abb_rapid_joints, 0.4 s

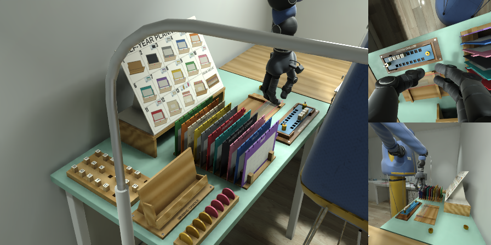R joints 104 57 -122 137 -77 -11 93, 491 -345 163, 0 -12 -99, 26 96 -12, 20, tips 0 -22 176, 15 20 178, -15 20 178. Torso joints 820. Base. Camera -74 765 856, 56 -61 -56, -74 -67 0
MoveAbsJ [104.3,56.7,-122.5,137.3,-77.3,-10.8,93.0], vmax, fine, tool0;
g_MoveTo 19.8;
Set_thumb [0.0,-22.0,176.2];
Set_index [15.2,20.2,178.1];
Set_middle [-15.2,20.3,178.0];
Set_torso [820.1];
Set_base [0.0,0.0,0.0];

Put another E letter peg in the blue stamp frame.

MoveAbsJ [105.3,45.9,-118.0,137.4,-75.3,-8.2,64.2], vmax, fine, tool0;
Set_thumb [0.0,-22.1,176.2];
Set_index [15.2,20.4,178.0];
Set_middle [-15.2,20.2,178.0];
Set_torso [822.1];
